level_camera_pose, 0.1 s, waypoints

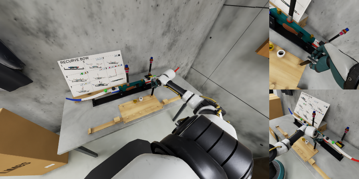R 182 596 596, -2 100 -1, -39 0 92, 20, tips 15 30 125, 24 65 125, 6 65 125, -10 40 66, -21 39 59. Base. Head -34 47. Camera 756, 0 73 68, 100 0 0
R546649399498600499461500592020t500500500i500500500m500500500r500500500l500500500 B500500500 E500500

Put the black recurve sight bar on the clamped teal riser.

R546649399498600498461501592008t500507500i500493500m500495500 B500500499 E501500
